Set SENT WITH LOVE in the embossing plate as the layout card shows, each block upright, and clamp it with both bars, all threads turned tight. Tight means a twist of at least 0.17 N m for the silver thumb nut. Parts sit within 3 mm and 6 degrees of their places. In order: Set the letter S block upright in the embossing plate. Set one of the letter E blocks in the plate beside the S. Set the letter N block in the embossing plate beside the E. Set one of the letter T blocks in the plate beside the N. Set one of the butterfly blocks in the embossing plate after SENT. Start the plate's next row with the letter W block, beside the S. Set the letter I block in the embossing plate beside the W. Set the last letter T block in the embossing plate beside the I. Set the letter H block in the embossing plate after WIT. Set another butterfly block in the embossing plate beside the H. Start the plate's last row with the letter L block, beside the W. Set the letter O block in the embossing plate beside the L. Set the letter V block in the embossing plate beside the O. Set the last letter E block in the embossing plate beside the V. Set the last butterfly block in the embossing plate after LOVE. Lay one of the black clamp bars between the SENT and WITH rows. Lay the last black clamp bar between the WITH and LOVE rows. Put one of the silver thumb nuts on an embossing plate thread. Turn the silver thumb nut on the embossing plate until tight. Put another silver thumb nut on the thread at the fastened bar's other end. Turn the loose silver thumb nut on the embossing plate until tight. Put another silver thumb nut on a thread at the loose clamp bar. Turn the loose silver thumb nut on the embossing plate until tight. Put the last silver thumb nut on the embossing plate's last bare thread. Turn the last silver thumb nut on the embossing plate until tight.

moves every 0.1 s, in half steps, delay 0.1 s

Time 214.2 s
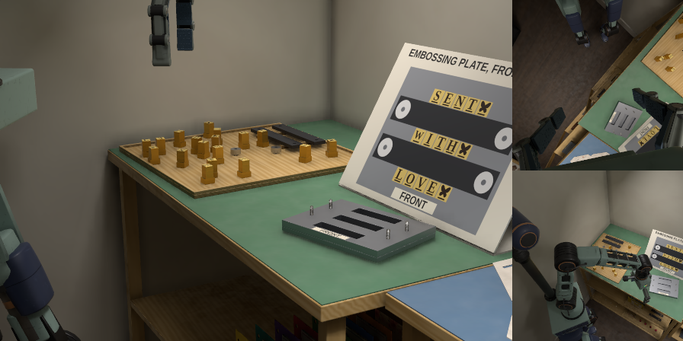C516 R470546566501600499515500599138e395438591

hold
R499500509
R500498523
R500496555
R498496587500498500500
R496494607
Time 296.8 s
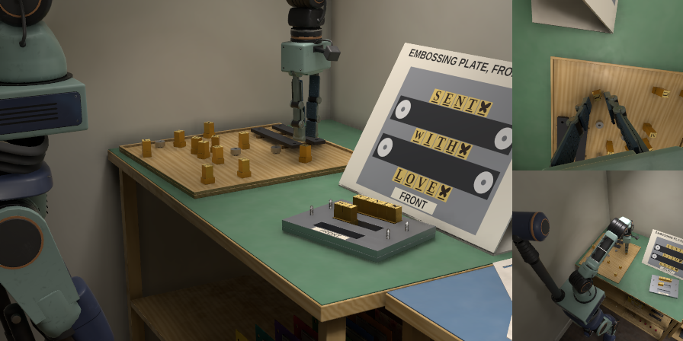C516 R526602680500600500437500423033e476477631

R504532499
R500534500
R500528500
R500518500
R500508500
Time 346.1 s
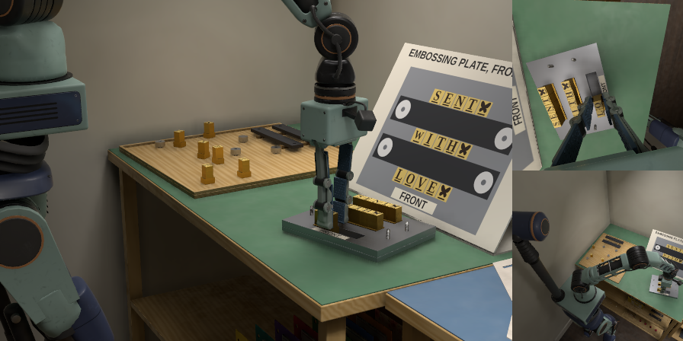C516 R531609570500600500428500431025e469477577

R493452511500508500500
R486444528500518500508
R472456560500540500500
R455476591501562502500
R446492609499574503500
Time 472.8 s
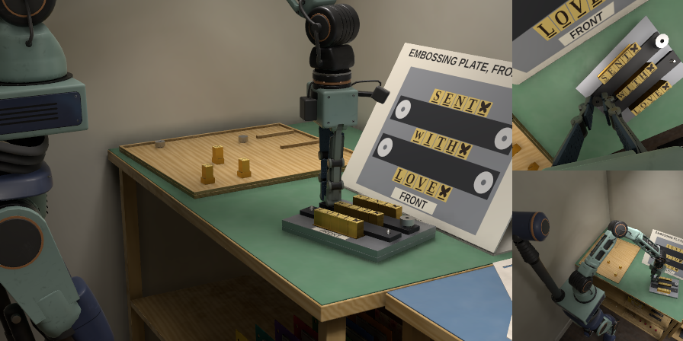C516 R532609595500600501513500401020e478482636

R500500500498612501500
R500500500498570501500
R500500500500526500500
R500500500500506500500
hold
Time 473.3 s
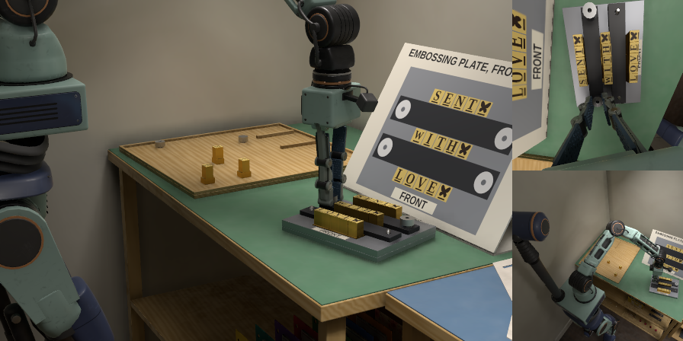C516 R532609595500600500441500419020e479487642

hold
R500500500500450500510
R500500500500402500508
R499500498500384500500
R498500501500382500500
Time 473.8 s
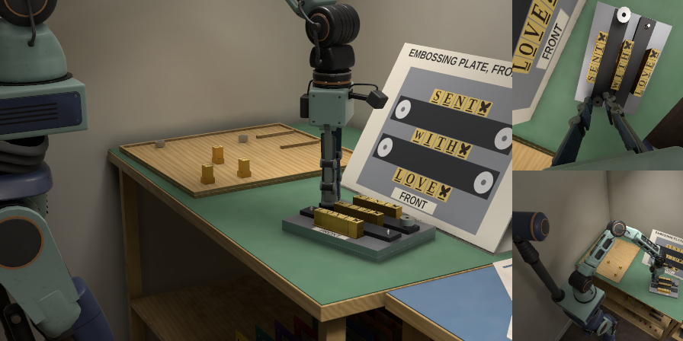C516 R532609595500600500483500401029e478485639

R500500500500378500500
R499500498501382502500
R499500498501384502500
R500500500500380500500
R498500501502380499500
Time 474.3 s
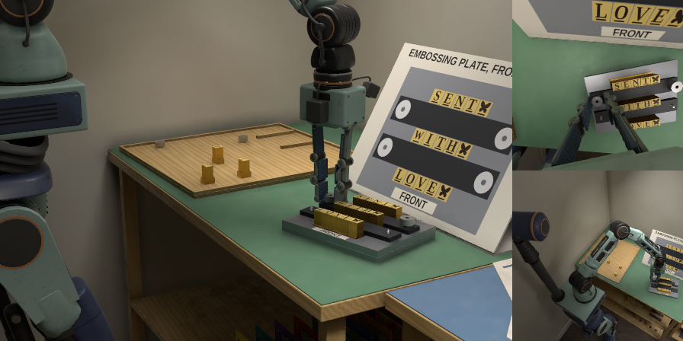C516 R532609595500600500582500443029e478479629

R500500500503382501500
R500500500501380502500
R500500500500382500500
R498500501502382499500
R500500500503380501500
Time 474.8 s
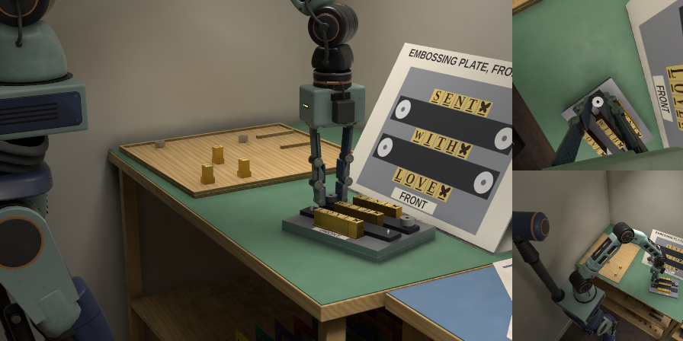C516 R532609595500600499588500548029e476474618

R502500499503380501500
R500500500502380499500
R500500500502384499500
R500500500500384500500
R500500500500382500500
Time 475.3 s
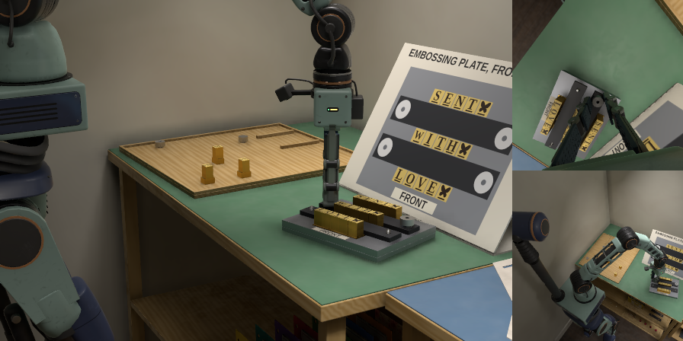C516 R532608595500600500495500600029e475473606

R498500501503380501500
R500500500503380501500
R500502500502380499500
R500502500502380499500
R500500500502382499500
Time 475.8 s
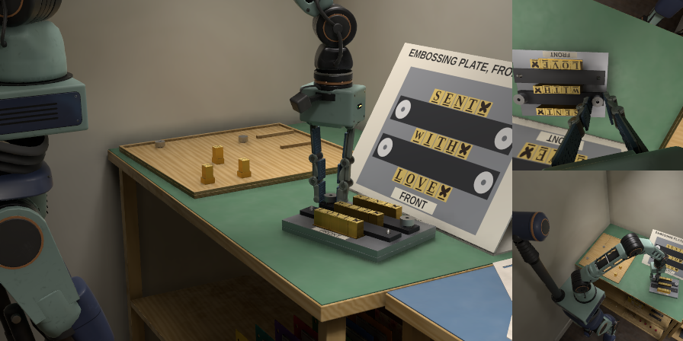C516 R532608595500600500408500538029e473473594

R500500500500384500500
R500500500500382500500
R500500500502382499500
R500502500502382499500
R500500500502382499500
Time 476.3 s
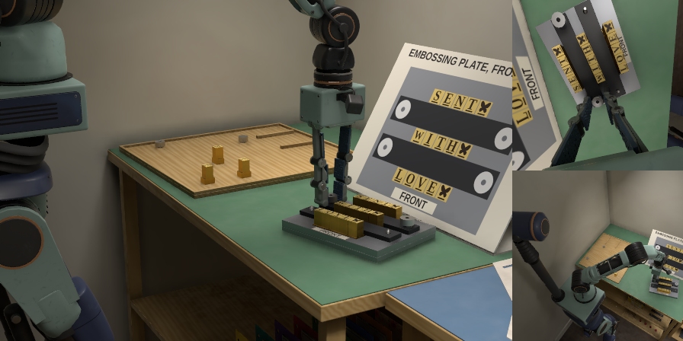C516 R532608595500600500425500434029e471476582

R500500500503382501500
R500500500502384499500
R500500500502388499500
R500500500500432500500
R502500499500476500500
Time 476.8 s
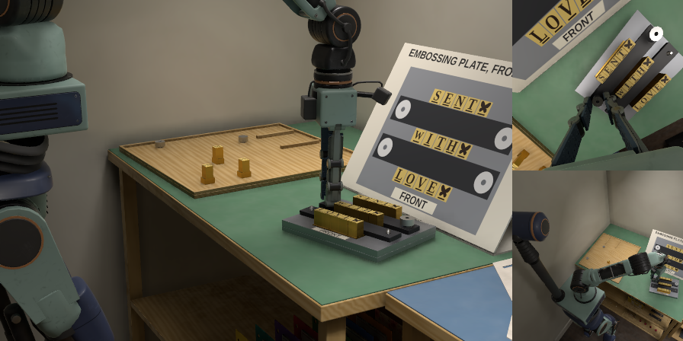C516 R532608594500600500519500402029e469481572

hold
hold
R498500501500550500472
R498500501500598500500
R501500502498616501500
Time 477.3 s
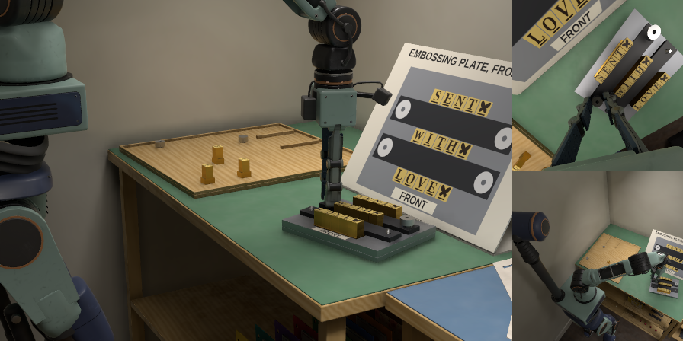C516 R532608595500600500499500400025e469481572

R500500500498616501500
R500500500498616501500
R498500501498614501500
R498500501498614501500
R498500501498616501500
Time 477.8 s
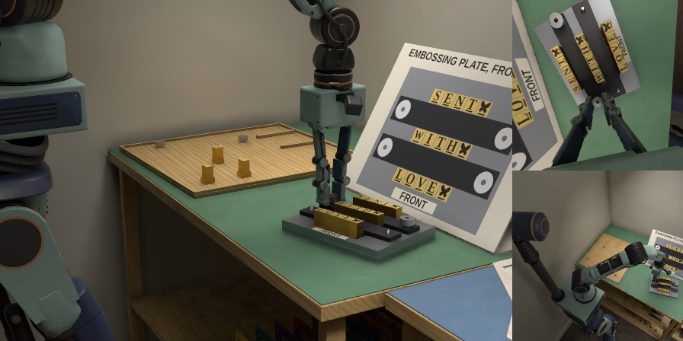C516 R532608595500600501411500454020e471476582

R498500501498618501500
R498500501496618501500
R498500501497616503500
R498500501499618503500
R498500501498618501500
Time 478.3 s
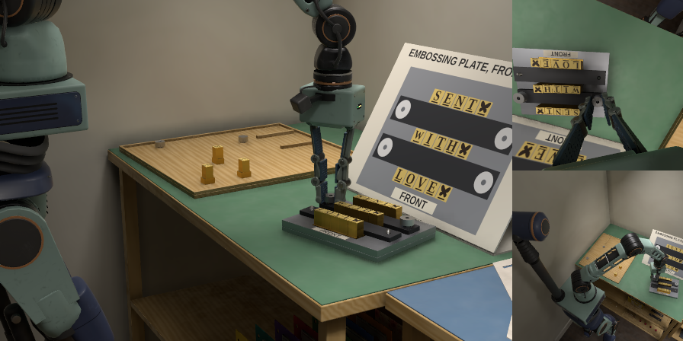C516 R532609595500600500418500557020e473473594

R498500501498616501500
R498500501498616501500
R498500501498618501500
R498500501498618501500
R498500501498620501500
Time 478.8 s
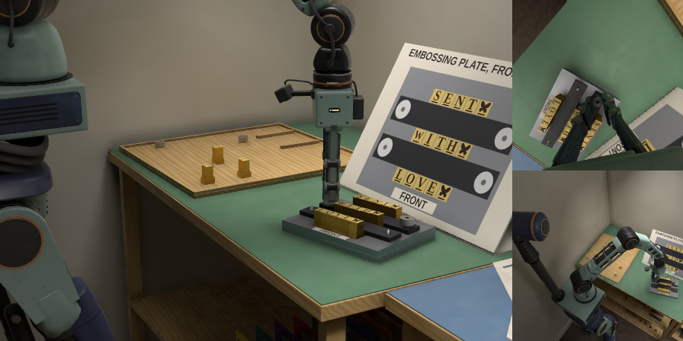C516 R532609595500600500513500599020e475473605

R499500498498616501500
R499500498498618501500
R499500498498620501500
R499500498498608501500
R499500498498570501500
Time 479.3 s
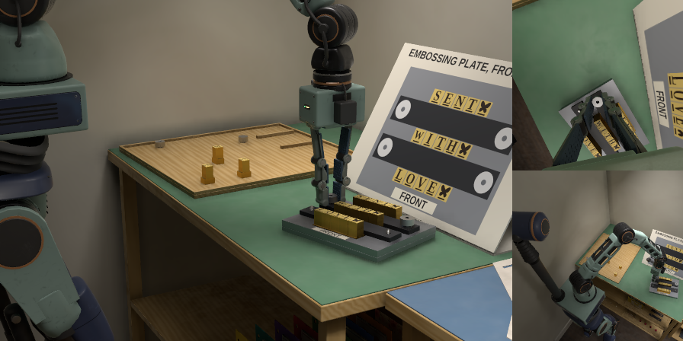C516 R532609595500600500593500536021e476474617

R499500498498526501500
hold
hold
R498498501500550500500
R498498501500600500500
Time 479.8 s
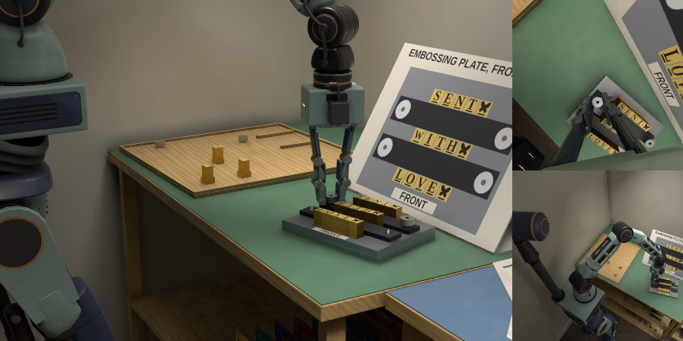C516 R532609595500600500599500512021e477475621

R498498501498620501500
R498498501498612501500
R500498500498572501500
hold
hold
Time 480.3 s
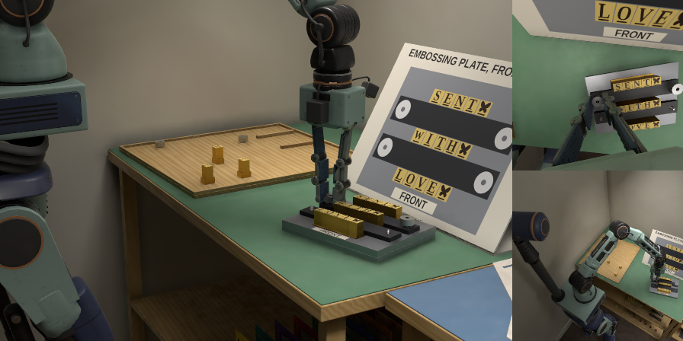C516 R532609595500600500575500434022e478479629

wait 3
R501496502
hold
hold
R500496500500502500511
hold
hold
R498500501
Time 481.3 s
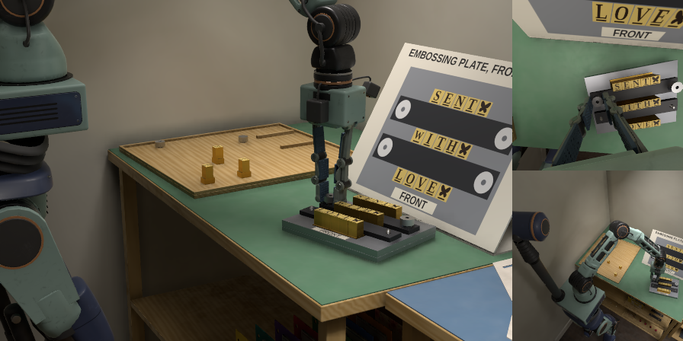C516 R532608595500600500574500433030e478479630

hold
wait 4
R499502498
hold
hold
hold
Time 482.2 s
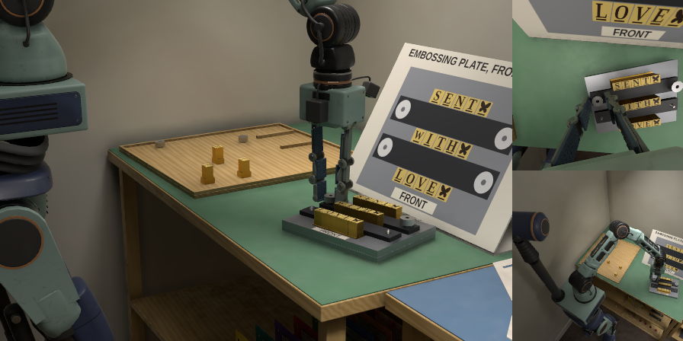C516 R532609595500600500574500433033e478479630

R500488500
R499472503500498500500
R495458516500486500500
R491452535500470500500
R479466568500444500500
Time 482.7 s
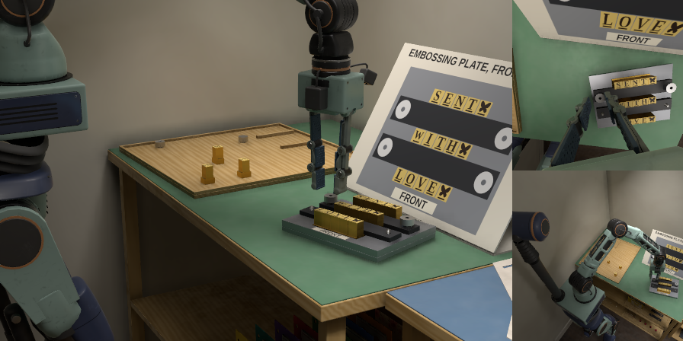C516 R531602597500600500579500439033e475475631

R468484599500418500500
R464496618501404502500
R463500622501400502500
R463500620501398502500
R462500623501398502500
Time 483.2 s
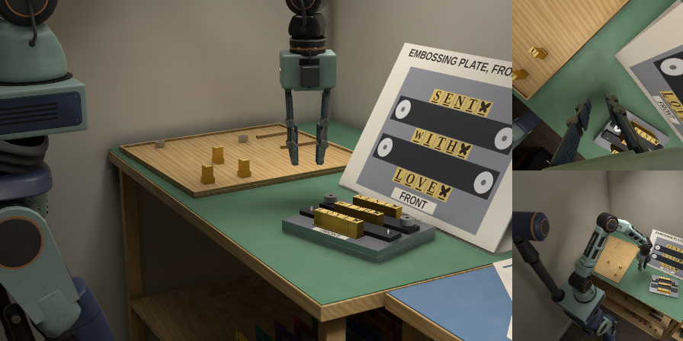C516 R522599626500600500599500515033e465465638

R463500620503400501500
R464500624503398501500
R465500620501400502500
R463500622501400502500
R464500624503398501500
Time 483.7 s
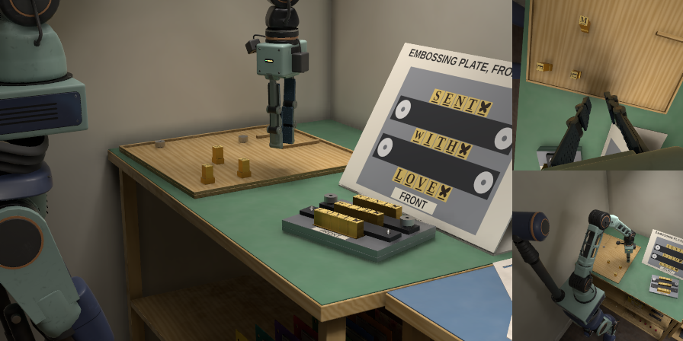C516 R512599659500600499544501590033e457462645

R463500622503398501500
R463502620503398501500
R463502622502400499500
R464500624502400499500
R462500625501398502500
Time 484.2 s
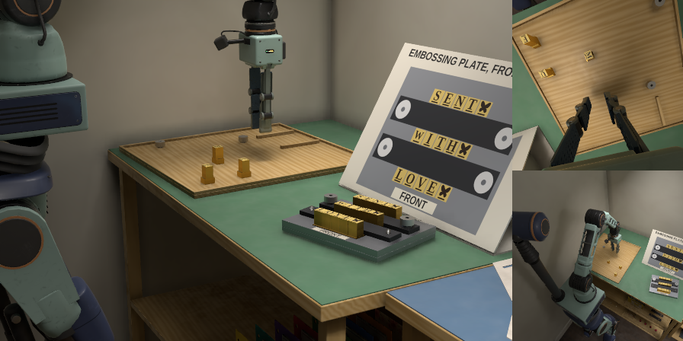C516 R502599692500600500452500588033e455464653

R464502618501400502500
R468504610503408501500
R473514589503426501500
R480526564502448499500
R489534535502472499500
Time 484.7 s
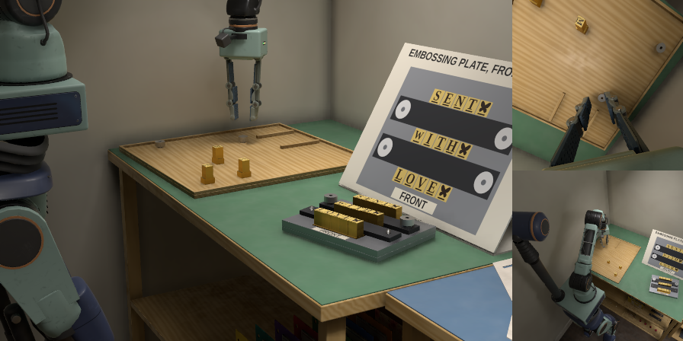C516 R493601721500600499403500524033e456474663

R496534514502490499500
R500524500502498499500
R501514497
hold
hold
